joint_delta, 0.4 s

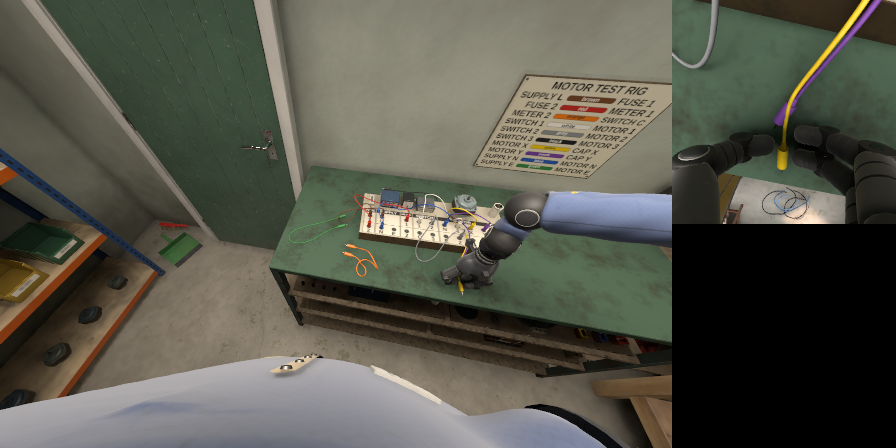R joints 96 59 -126 126 -63 -14 -126, 530 -351 5, -2 1 -100, 16 -99 -1, 20, tips 0 -22 159, 15 21 160, -15 20 160. Torso joints 786. Base. Camera 130 7 755, 60 12 -79, 19 -98 -1

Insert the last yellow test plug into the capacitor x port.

R500501500503500499502501t500501500i500500500m500499499 B500500500
